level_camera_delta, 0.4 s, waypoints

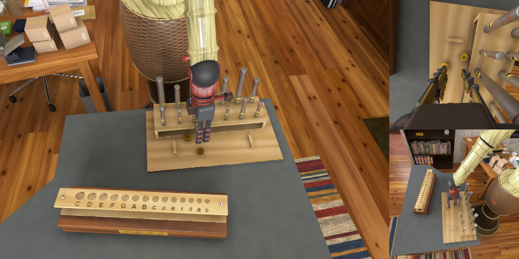R 35 777 548, 0 100 0, -27 0 96, 39. Camera 860, 2 81 59, 100 -2 0

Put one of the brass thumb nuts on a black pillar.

R500497490500425500500
